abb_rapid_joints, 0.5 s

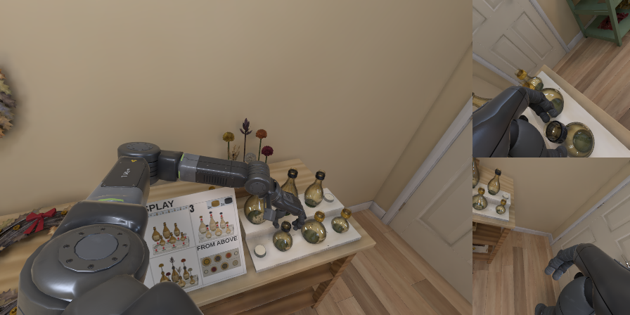R joints 132 89 -94 111 105 -87 1, 347 -398 1265, 0 0 -100, 90 43 0, 43, tips 15 18 124, 24 76 126, 7 76 125, -10 40 66, -21 39 60. L joints 61 60 -79 111 68 -45 7, 437 196 941, 0 0 -100, -70 71 0, 43, tips 15 -18 124, 24 -76 125, 6 -76 125, -10 -42 64, -21 -39 57. Torso joints 388. Base. Head 43 37. Camera 54 58 1495, 58 55 -60, 68 -73 0
T_ROB_R: MoveAbsJ [131.9,89.0,-94.3,111.0,105.2,-87.4,1.2], vmax, fine, tool0;
T_ROB_R: g_MoveTo 43.3;
T_ROB_R: Set_thumb [15.1,17.7,124.5];
T_ROB_R: Set_index [23.9,76.1,125.6];
T_ROB_R: Set_middle [6.7,76.0,125.1];
T_ROB_R: Set_ring [-10.1,40.2,66.1];
T_ROB_R: Set_little [-21.0,38.9,59.6];
T_ROB_L: MoveAbsJ [61.5,60.4,-79.3,110.6,67.9,-44.8,6.7], vmax, fine, tool0;
T_ROB_L: g_MoveTo 42.9;
T_ROB_L: Set_thumb [15.0,-18.0,124.0];
T_ROB_L: Set_index [24.2,-75.6,125.3];
T_ROB_L: Set_middle [6.2,-76.1,125.1];
T_ROB_L: Set_ring [-10.1,-41.6,63.7];
T_ROB_L: Set_little [-21.2,-38.9,57.5];
Set_torso [388.1];
Set_base [0.0,0.0,0.0];
Set_head [43.0,37.0];

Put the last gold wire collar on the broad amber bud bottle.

T_ROB_R: g_MoveTo 43.4;
T_ROB_R: Set_thumb [15.2,18.4,124.6];
T_ROB_R: Set_index [23.8,75.4,125.6];
T_ROB_R: Set_ring [-10.1,40.6,65.9];
T_ROB_R: Set_little [-21.3,39.1,58.9];
T_ROB_L: MoveAbsJ [63.6,61.5,-78.0,112.3,70.2,-47.5,6.6], vmax, fine, tool0;
T_ROB_L: g_MoveTo 51.8;
T_ROB_L: Set_thumb [14.9,-13.3,124.0];
T_ROB_L: Set_index [23.2,-80.6,125.3];
T_ROB_L: Set_middle [6.3,-80.2,125.1];
T_ROB_L: Set_ring [-10.1,-40.7,65.2];
T_ROB_L: Set_little [-21.3,-38.9,59.9];
